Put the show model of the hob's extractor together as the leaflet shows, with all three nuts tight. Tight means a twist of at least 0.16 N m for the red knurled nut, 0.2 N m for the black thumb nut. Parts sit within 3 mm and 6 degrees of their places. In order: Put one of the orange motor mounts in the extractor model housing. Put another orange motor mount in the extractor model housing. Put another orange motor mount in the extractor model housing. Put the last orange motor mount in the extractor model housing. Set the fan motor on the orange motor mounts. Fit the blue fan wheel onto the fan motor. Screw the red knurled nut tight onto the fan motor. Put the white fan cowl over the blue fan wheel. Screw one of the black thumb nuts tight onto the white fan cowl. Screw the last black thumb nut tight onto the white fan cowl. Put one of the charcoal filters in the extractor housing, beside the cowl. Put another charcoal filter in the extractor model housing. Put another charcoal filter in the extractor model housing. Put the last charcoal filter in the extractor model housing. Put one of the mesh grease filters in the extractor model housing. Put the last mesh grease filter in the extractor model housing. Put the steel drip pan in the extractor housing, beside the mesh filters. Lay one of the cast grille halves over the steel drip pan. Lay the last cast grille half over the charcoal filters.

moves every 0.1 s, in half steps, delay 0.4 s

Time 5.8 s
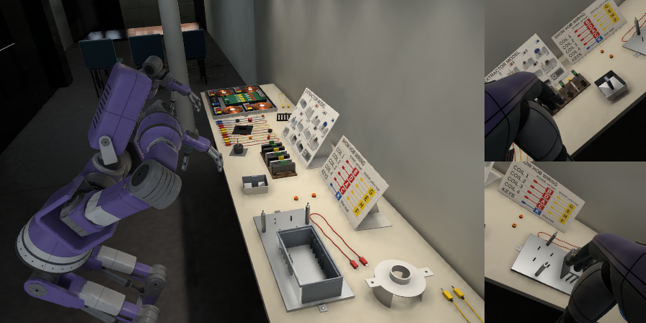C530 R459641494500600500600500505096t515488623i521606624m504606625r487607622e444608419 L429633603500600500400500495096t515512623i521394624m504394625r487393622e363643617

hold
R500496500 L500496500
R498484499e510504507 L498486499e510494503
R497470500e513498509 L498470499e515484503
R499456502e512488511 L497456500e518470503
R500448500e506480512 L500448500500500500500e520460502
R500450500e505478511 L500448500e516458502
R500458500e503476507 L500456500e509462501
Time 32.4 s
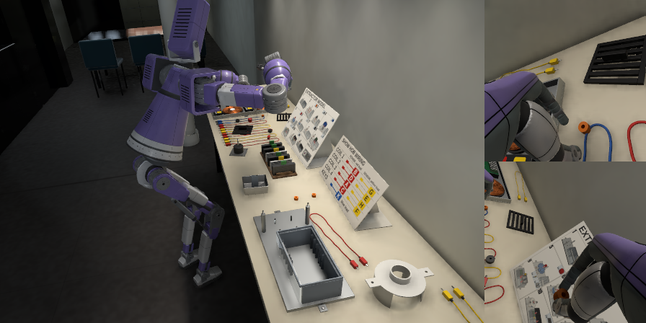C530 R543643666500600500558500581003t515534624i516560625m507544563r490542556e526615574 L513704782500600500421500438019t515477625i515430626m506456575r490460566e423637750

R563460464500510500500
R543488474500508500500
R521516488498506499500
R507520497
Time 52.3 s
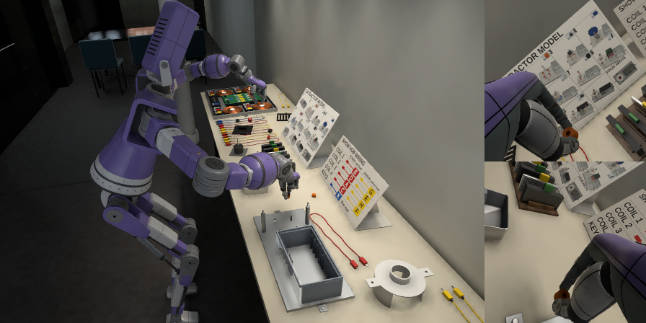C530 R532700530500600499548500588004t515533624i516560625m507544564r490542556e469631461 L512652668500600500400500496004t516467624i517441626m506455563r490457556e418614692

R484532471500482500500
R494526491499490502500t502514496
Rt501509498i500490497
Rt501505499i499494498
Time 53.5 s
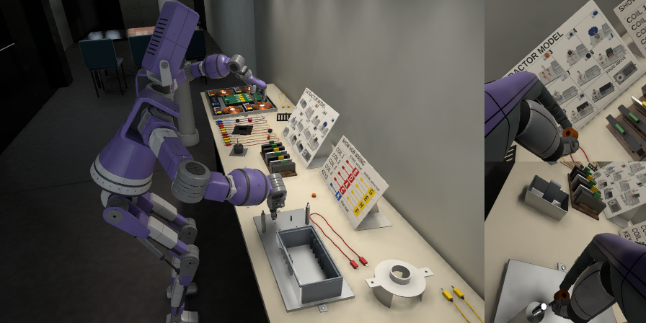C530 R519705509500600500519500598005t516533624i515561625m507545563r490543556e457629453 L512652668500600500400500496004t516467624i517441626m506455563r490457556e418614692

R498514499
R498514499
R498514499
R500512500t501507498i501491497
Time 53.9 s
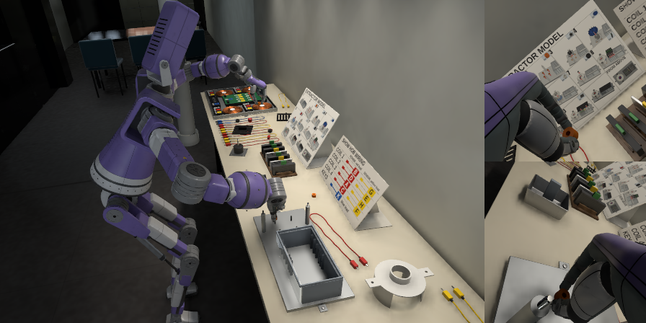C530 R519708508501600502519498598005t516533624i515561625m507545563r490543556e457630453 L512652668500600500400500496004t516467624i517441626m506455563r490457556e418614692

R500512500t502508498i502490497
R500514500t501506499i501492498
R498512499e508498503 Lt503483494
Re504496501
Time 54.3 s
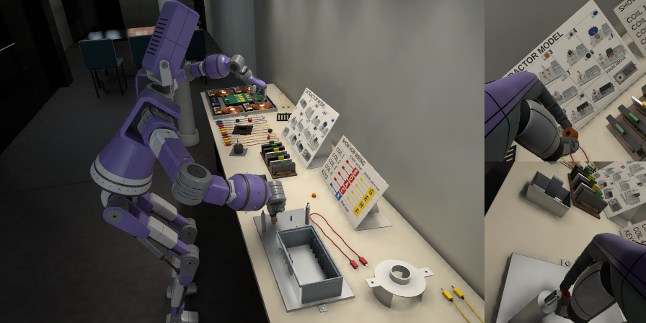C530 R519710508501600503519497598005t515534624i515561625m507545563r490543556e457631454 L512652668500600500400500496004t516467624i517441626m506455563r490457556e418614692

Rt501506498
hold
hold
Rt501503499i501495499
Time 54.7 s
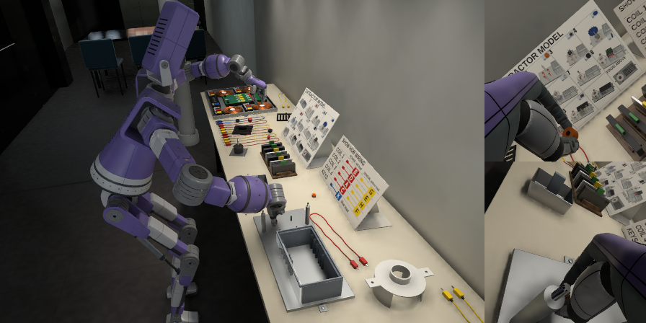C530 R519713509501600503519497598005t516533624i515561625m507545563r490543556e458632454 L512652668499600500400499496004t516467624i517441626m506455563r490457556e418615692

Rt500501500i500499500 Lt501484495
Rt500499500i500501500
Rt500498500
Rt500498500i500502499
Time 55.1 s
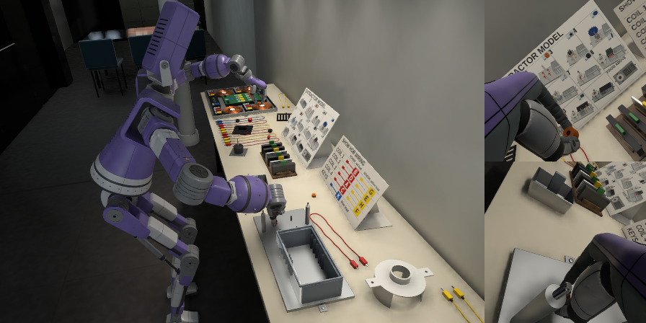C530 R519713508501600503519497598005t516534624i515562626m507545563r490543556e458632454 L512652668500600500400500496004t518467624i517441626m506455563r490457556e418615692

Rt500497500
Rt500493501i500507500m500500502r500499503
Rt500491500m500500504r500499505
Rt500491500m499500506r500499505 Lt500484494
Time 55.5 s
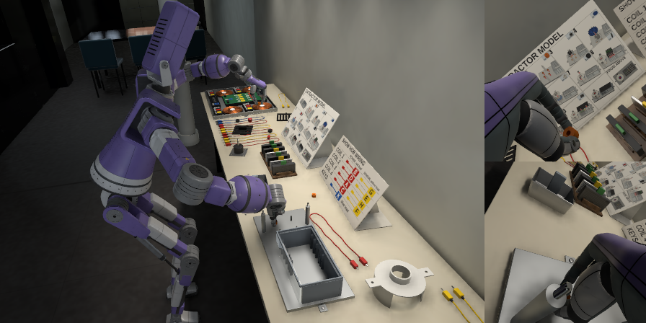C530 R518713508501600503519497598007t515532624i515563626m507545563r490543556e458632454 L512652668500600500400500496004t518467624i517441626m506455563r490457556e418615692

Rt500493500m499500506r500499505
R502494501t500498500m500500506r500499504
R502476501m500499504r500499503
R508456506500504500500t500502501m500499503r500499502
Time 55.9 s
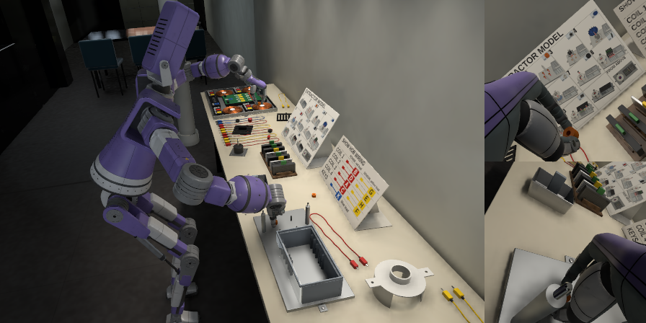C530 R518713508501600503519497598016t515527624i515569626m507544565r490542559e458632454 L512652668500600500400500496004t518467624i517441626m506455563r490457556e418615692

R522440521500512500500m500500502
R542440537499518502500t500502500
R561454556499524502500
R571476565499528502500
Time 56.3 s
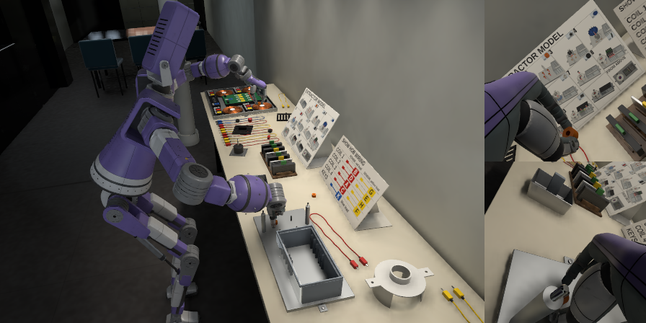C530 R519711508501600503519497598021t515521624i515571626m506544572r490541565e458631454 L512652668499600500400499496004t516467624i517441626m506455563r490457556e418615692

R578488573500530500500e561510548
R579494571498530499500
R581496572498528499500
R578498573498526499500
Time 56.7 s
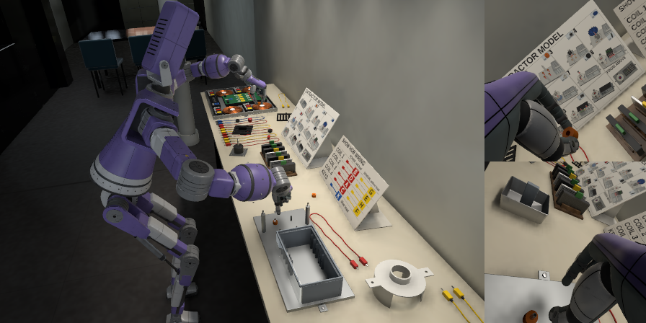C530 R526700515500600502530498595019t515523625i515571626m507544574r490540566e461629455 L512652668500600500400500496004t516467624i517441626m506455563r490457556e418615692

R582498575498526499500
R578502570498528499500
R570512564498528499500
R556522549498524499500e537506568
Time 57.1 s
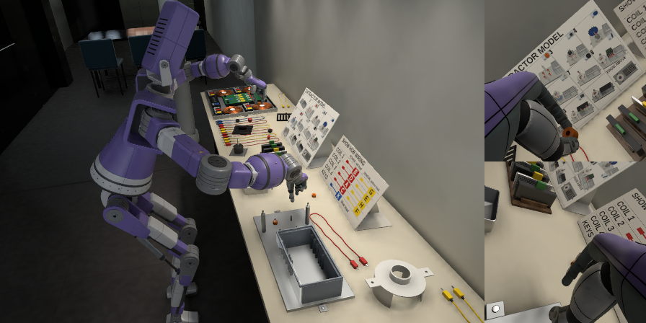C530 R542698529500600501549499587019t515524624i515571626m507544574r490540566e474631466 L512652668500600500400500496004t516467624i517441626m506455563r490457556e418614691

R534532529498518499500
R513530509498512499500
R502520501
hold
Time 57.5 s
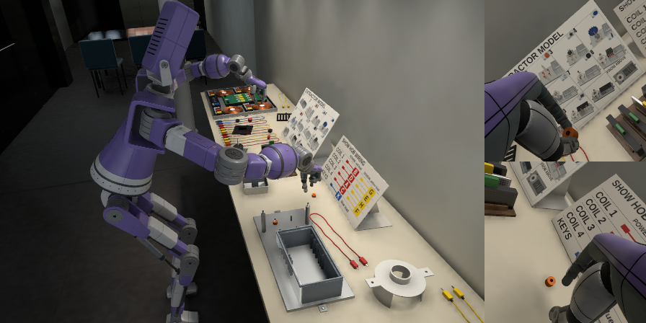C530 R558699544499600500564500576019t515524624i515571626m507544574r490540566e485634482 L512652668499600500400499496004t516467624i517441626m506455563r490457556e418614691

hold
R501510508
R504520518
R506530526501500498500
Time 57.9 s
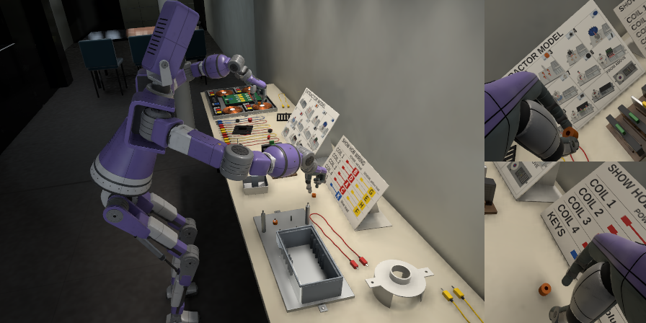C530 R562704547499600500571501570019t515524624i515571626m507544574r490540566e488635488 L512652668500600500400500496004t516467624i517441626m506455563r490457556e418614691

R509534529
R506536519
R502534511
R500530503
